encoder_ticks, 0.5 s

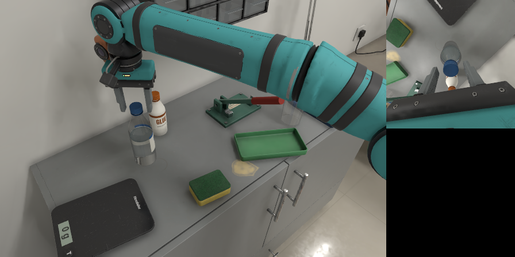R joints -22 20 68 0 92 62, 805 294 198, 0 0 -100, 65 76 0, 56. Camera 259 520 654, 59 -43 -68, -61 -80 -2
1802,2280,2816,2046,3094,2757,56

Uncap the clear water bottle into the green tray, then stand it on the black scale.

1803,2280,2816,2050,3094,2756,0
